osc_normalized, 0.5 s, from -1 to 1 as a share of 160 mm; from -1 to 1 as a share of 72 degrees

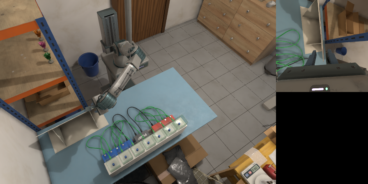R 472 -405 309, -47 -31 -83, -87 0 49, 39. Base. Camera 1020 -444 1266, -45 29 -84, 52 85 2

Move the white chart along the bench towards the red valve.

[-0.080, -0.628, -0.153, 0.000, 0.000, 0.000, 0.28, 0.000, 0.000, 0.000]
